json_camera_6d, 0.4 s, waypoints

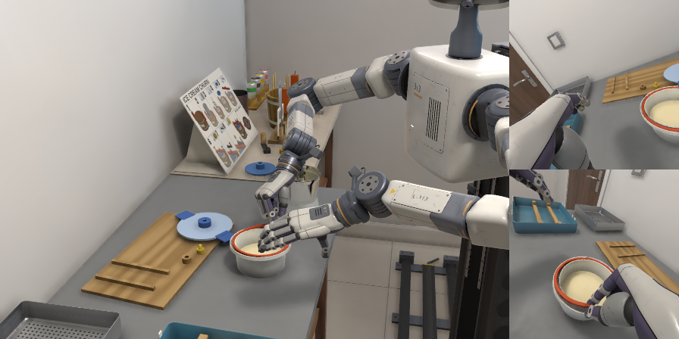R 58 140 1474, 13 99 2, -87 13 -48, 0, tips 13 40 126, 16 54 126, 6 45 63, -10 42 56, -22 41 51. L 81 167 1239, -29 77 56, 96 23 18, 96, tips 15 24 117, 21 -117 118, 4 -117 119, -13 -118 115, -28 -115 95. Base. Camera 799, -3 -92 -40
{"right": {"position": [0.058, 0.140, 1.474], "rotation": [0.475, -0.040, -0.879, -0.871, 0.125, -0.476], "gripper": 0.000, "thumb": [0.013, 0.040, 0.126], "index": [0.016, 0.054, 0.126], "middle": [0.006, 0.045, 0.063], "ring": [-0.010, 0.042, 0.056], "little": [-0.022, 0.041, 0.051]}, "left": {"position": [0.081, 0.167, 1.239], "rotation": [-0.013, -0.593, 0.805, 0.957, 0.225, 0.181], "gripper": 0.096, "thumb": [0.015, 0.024, 0.117], "index": [0.021, -0.117, 0.118], "middle": [0.004, -0.117, 0.119], "ring": [-0.013, -0.118, 0.115], "little": [-0.028, -0.115, 0.095]}, "base": [0.000, 0.000, 0.000]}

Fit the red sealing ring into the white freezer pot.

{"right": {"position": [0.057, 0.119, 1.465], "rotation": [0.475, -0.039, -0.879, -0.870, 0.126, -0.476], "gripper": 0.013, "thumb": [0.016, 0.027, 0.124], "index": [0.015, 0.066, 0.125], "middle": [0.006, 0.044, 0.070], "ring": [-0.010, 0.041, 0.063], "little": [-0.021, 0.039, 0.058]}, "left": {"position": [0.081, 0.167, 1.239], "rotation": [-0.013, -0.593, 0.805, 0.957, 0.225, 0.181], "gripper": 0.096, "thumb": [0.015, 0.024, 0.117], "index": [0.021, -0.117, 0.118], "middle": [0.004, -0.117, 0.119], "ring": [-0.013, -0.118, 0.115], "little": [-0.028, -0.114, 0.095]}, "base": [0.000, 0.000, 0.000]}
